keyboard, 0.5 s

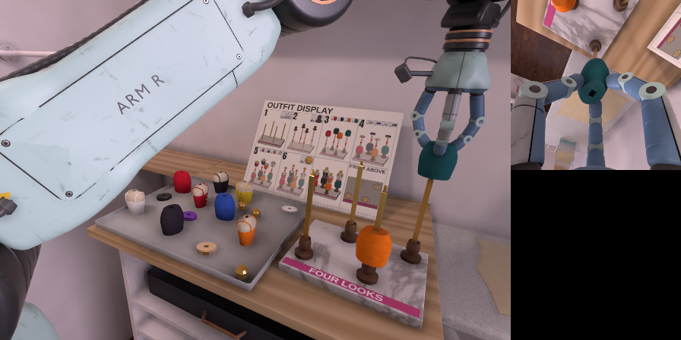R 328 125 485, 0 100 -2, 51 1 86, 32, tips 0 -25 146, 20 11 146, -21 12 146. Base. Camera 385, 1 36 93, 100 -3 0

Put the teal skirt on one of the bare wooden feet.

> f10 x15
